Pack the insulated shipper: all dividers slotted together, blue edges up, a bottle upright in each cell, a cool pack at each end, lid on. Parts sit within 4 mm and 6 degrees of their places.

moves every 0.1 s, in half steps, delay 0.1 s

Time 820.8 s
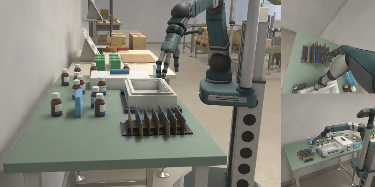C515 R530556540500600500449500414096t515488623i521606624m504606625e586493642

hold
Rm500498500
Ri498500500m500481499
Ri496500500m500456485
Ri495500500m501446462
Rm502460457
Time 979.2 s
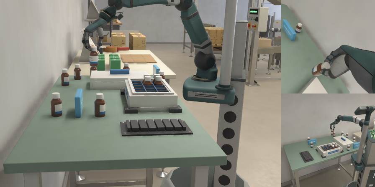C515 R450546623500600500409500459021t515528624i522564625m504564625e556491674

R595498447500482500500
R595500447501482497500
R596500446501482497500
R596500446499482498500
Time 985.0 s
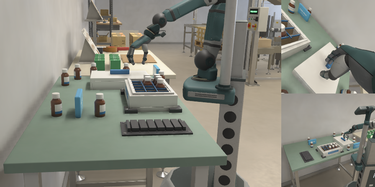C515 R497568662500600499403500478037t515521624i521573626m504572625e605485692

R462502613503532501500
R464502612503532501500
R463502611501530502500
R463504611501530502500
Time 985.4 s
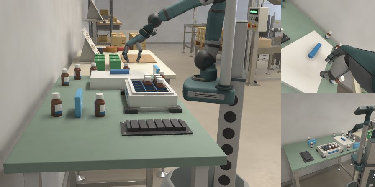C515 R490568681500600499400500498037t515521624i521573626m504572625e602484689

R465504611502528499500
R466504608502526499500
R472508592503520501500
R481510570501514502500
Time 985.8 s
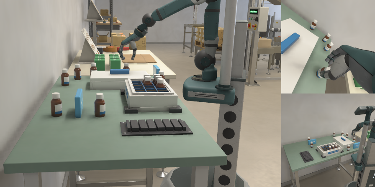C515 R483569702501600499402501518037t515521624i521573626m504572625e594483688

R490508540501508502500
hold
R500500507
hold
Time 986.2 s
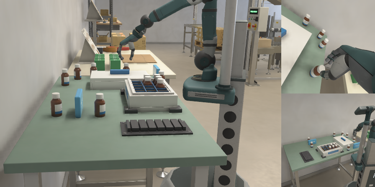C515 R481570709500600500403500522037t515521624i521573626m504572625e589483688

hold
hold
hold
R500514500
R500530500
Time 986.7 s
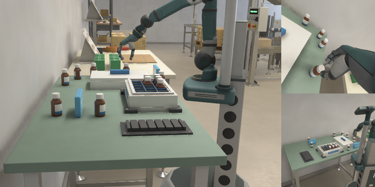C515 R481571709500600500403500522037t515521624i521573626m504572625e589483689

R500536500
R500532500t500506500i500493500m500495500
R500522500
R500514500t500506500i500493500m500495500
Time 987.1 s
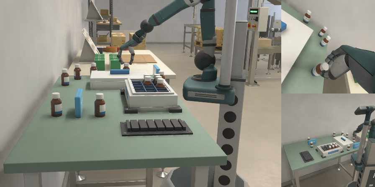C515 R481577709500600500403500522031t515524624i521570626m504570625e586483689

Rt500505500i500493500m500495500
Rt500501500i500495500m500495500
Rt500499500i500499499m500495500
Rm500495500
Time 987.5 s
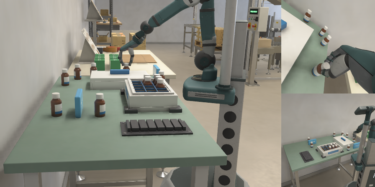C515 R481578709500600500403500522023t515526625i521565626m504564625e585483689

Rt501505499i500495499m500500499
Rt501510498i500492499m500500499
R500496500t501512497i500491498m500499499
R500474500
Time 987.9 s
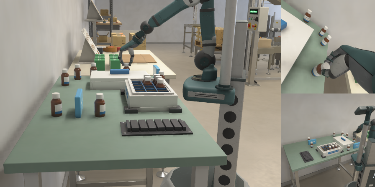C515 R481578709500600500403500522022t515527625i521563626m504563625e585483689

R502446496500498500500t501510498m501498499
R506422480500494500500
R507408460500490500500m500497499
R509418434500482500500t502512497i499491497
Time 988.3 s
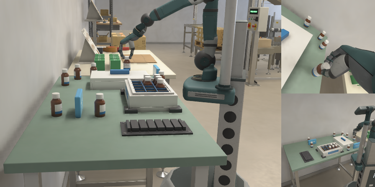C515 R482563705500600500402500518021t514527624i522563626m504563625e594483688

R514438412500478500500t502513497i499490497
R517460395499474498500
R519478387499470498500
R517492384499470498500
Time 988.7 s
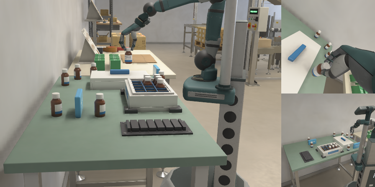C515 R485554688500600501400500502021t514527624i521563626m504562625e600484688

R518498381497470499500
R519500380498468501500
R521500379498468501500
R523500378499468498500
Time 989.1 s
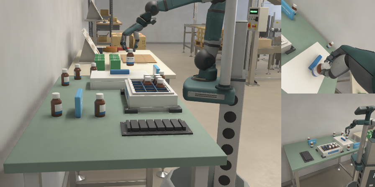C515 R488553665499600501402500479021t514527624i521563626m504562625e601484691

R522502376499468498500
R522502376497470499500
R523502378497472499500
R524502379497472499500
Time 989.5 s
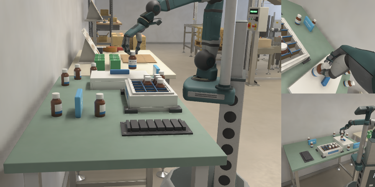C515 R492553640500600501409500458021t514527624i521563626m504562625e597484692

R523504378497472499500
R523506378497474499500
R523508382497476499500
R522514402497480499500
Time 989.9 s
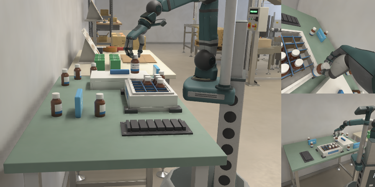C515 R496553616500600500419500441021t514527624i521563626m504562625e588483688

R517518427498486501500
R511512459498492501500
R506506484
hold
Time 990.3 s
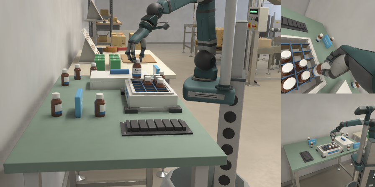C515 R498556604500600500425500434021t514527624i521563626m504563625e582484683

hold
hold
hold
hold
R497512499
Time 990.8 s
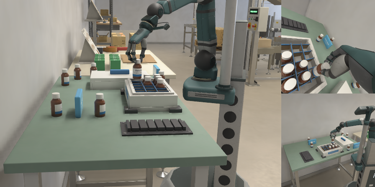C515 R499556604500600500425500434021t514527624i521563626m504563625e583484683

R497522499498502501500t503513497i499489497
R498524501
R500518500
R500518500
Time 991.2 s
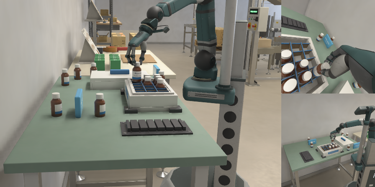C515 R498560603499600499425499434021t515527625i521563626m504562625e582484682

R500520500
R500530500
R500540500
R500544500
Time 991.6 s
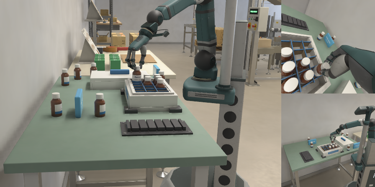C515 R498565603499600499425499434021t515527625i521563626m504562625e581484681

R500538500
R501526502
R500512500t501510498i499491497m500499500
R500504500t500503499i500497499
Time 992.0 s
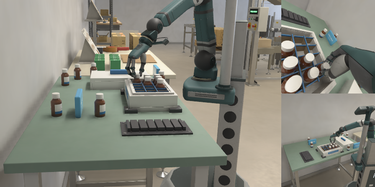C515 R498573603499600499425499434021t515527625i521563626m504562625e578484679

Rt500499500i500501500m500501500
Rt500497500i500503500m500503500
Rt500495500i500505500m500506500
Ri500508499m500506500
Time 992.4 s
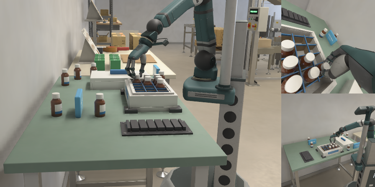C515 R498573603499600499425499434024t515525625i521565626m504564625e578484679

Rt500499500i500505500
Rt500502500i500502500
Ri500499500
hold
hold
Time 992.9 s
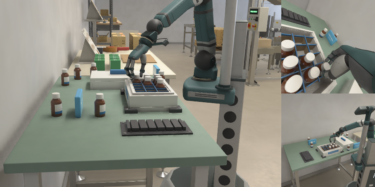C515 R498573603499600499425499434032t515523625i521571626m504570625e578484679

R495474503500502500500t500497500i500502500m501503500
R483452511500504500500
R452460529500512500500i500502500
R417482545500520500500m500501500
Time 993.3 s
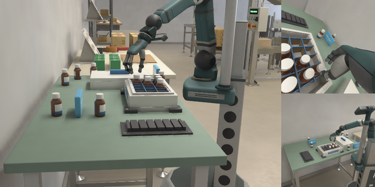C515 R494566606499600499422499438036t515521625i521572626m504572625e578484680

R399496554500522500500
R399498557500522500500
R398500560500522500500
R396502561501520502500
